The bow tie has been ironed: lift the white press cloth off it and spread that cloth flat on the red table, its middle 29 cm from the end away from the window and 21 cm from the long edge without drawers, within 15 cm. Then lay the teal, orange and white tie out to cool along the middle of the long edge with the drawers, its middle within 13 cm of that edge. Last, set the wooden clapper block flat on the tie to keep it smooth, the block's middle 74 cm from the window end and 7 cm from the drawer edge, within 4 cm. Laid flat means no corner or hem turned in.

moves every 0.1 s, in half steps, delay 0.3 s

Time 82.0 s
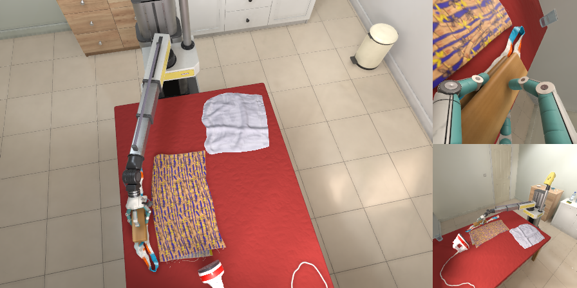C563 R404887334508561421417461461047t500460646i516507641m468521647e402849407

Rt500487500i523515504m487507499
Rt500489501i521513503m485508499
Rt500493500i515510501m487506499
Rt500497500i509506500m496501500
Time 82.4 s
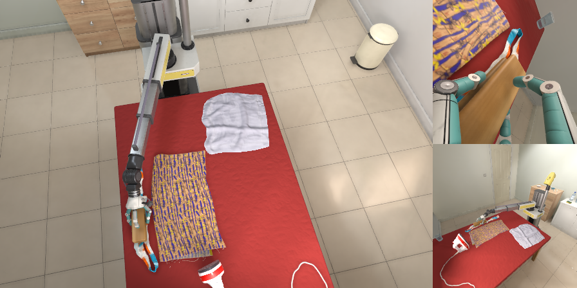C563 R404886333509559420417460462066t500452646i526514644m461524647e403849408

Rm502498501
Rt500502500m504498501
R501496502
R500488500e500488500
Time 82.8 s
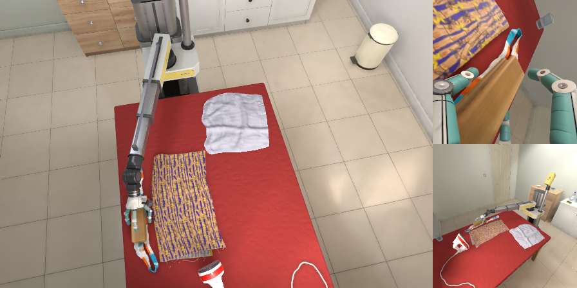C563 R404885333508559420417460462099t500441647i546526647m447531646e402849408

R500476500e500476500
R500462500e500464500
R500450500e499454503
R500438500e500452504
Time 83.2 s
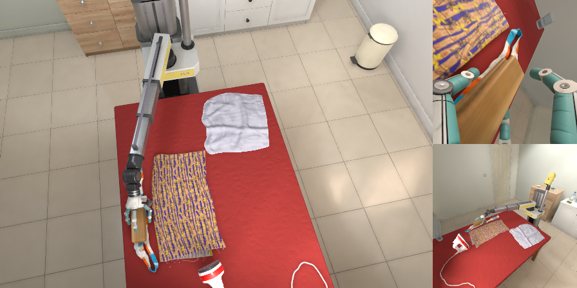C563 R404885333508559420417460462098t500442646i549528646m450529647e403848408

R500438500e499452507
R500444500e500452504
R500446500e500454500
R500446500e501454502
